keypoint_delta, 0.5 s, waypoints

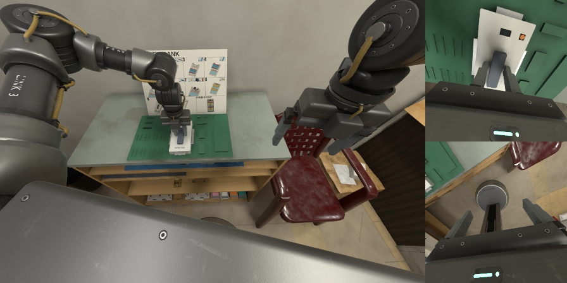R 203 259 177, 0 100 0, 98 0 -21, 110. L -145 501 404, 0 100 0, 100 0 4, 34. Base. Camera 1430, 0 81 58, 100 0 0

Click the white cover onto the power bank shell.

R500500500 L500479501500500499500500499 B500500500
